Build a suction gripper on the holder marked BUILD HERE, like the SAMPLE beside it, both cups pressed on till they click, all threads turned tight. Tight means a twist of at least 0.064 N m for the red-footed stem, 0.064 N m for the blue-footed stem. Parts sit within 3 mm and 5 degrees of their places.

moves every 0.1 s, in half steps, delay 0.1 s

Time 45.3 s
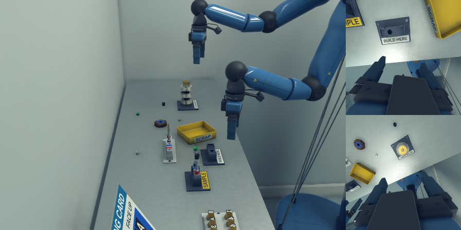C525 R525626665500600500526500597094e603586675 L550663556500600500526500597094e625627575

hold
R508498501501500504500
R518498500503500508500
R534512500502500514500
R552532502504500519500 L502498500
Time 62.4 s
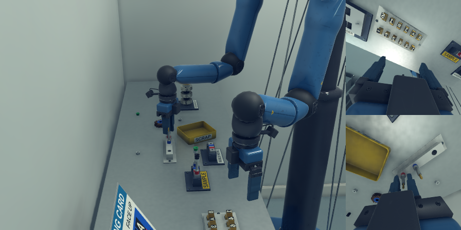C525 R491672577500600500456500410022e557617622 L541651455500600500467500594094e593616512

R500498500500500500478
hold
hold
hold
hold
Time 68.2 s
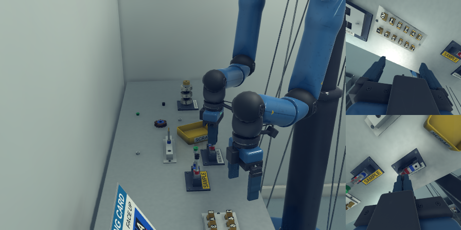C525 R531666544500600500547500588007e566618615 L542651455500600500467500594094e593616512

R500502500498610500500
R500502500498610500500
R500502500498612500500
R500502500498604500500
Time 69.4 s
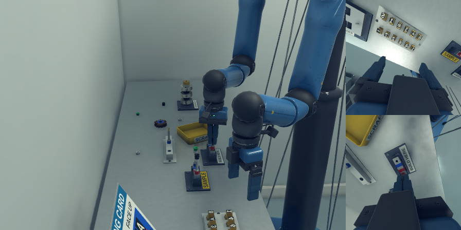C525 R531667544500600500598500481007e566618615 L542651455500600500467500594094e593616512

R502500500500410500500
R500498500500396500500
R500498502500392500500
R500500502500392500500
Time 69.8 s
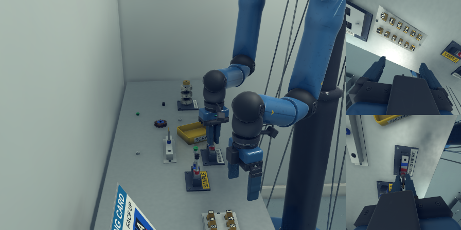C525 R531667544500600500590500543014e566618615 L541651455500600500467500594094e593616512

R500500500500390500500
R500498500500390500500
R500498500500390500500
R500500500500392500500
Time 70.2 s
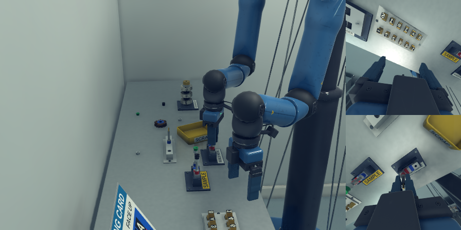C525 R531667544500600500529500596014e566618615 L542651455500600500467500594094e593616512

R500500500500392500500
R500498500500390500500
R500498500500390500500
R500500500500390500500
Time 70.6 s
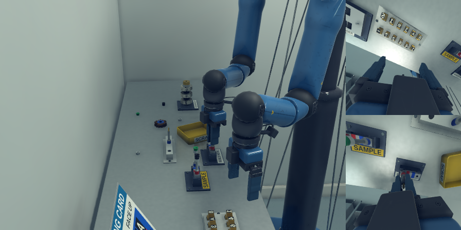C525 R531667544500600500449500586014e566618615 L542651455500600500467500594094e593616512

R500500500500390502500
R500500500500392502500
R502500500500392500500
R502498500500390500500
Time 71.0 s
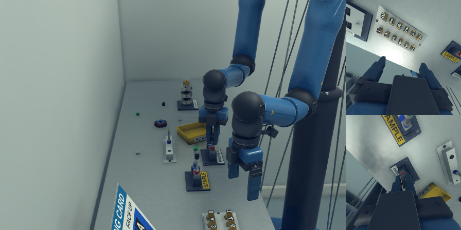C525 R531667544500600500402500521014e566618615 L541651455500600500467500594094e593616512

R500498502500390500500
R500500502500392500500
R500500500500390502500
R500498500500390502500
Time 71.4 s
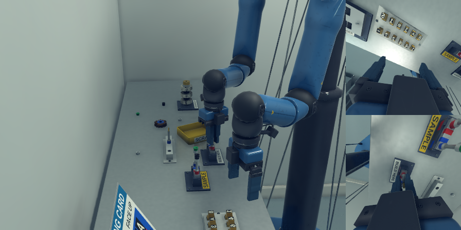C525 R531666544500600500418500443014e566618615 L542651455500600500467500594094e593616512

R500498500500390500500
R500498500500392500500
R500500500500390502500
R500500500500390502500
